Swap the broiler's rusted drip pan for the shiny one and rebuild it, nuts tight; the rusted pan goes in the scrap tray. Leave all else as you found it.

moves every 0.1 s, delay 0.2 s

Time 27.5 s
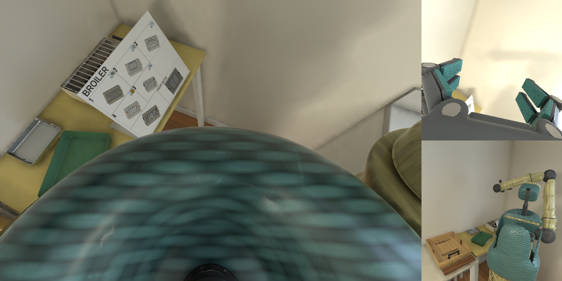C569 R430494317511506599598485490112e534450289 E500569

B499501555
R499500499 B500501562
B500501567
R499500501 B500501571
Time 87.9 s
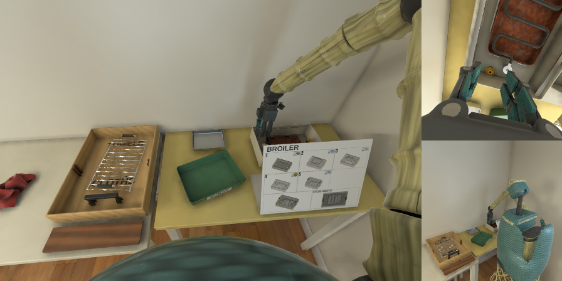C547 R569659417500600500510500400051e602513344 E496547

Re530519496
Re529522496
Re528523495
Re527524495
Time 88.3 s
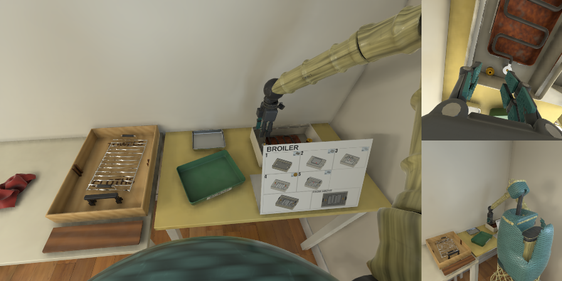C547 R568660417500600500510500400051e614520342 E496547

Re521519496
hold
hold
hold
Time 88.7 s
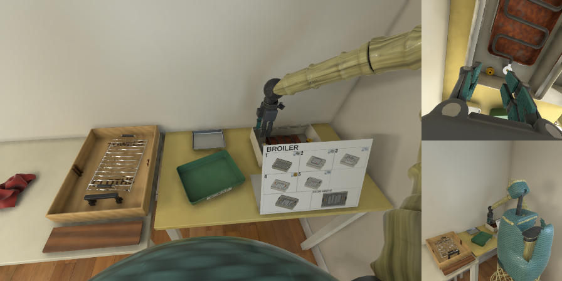C547 R568660417500600500510500400051e625529340 E496547

R499501500500499500489
R500503500500498500480
R500505500500498500500
R499504500500497500488
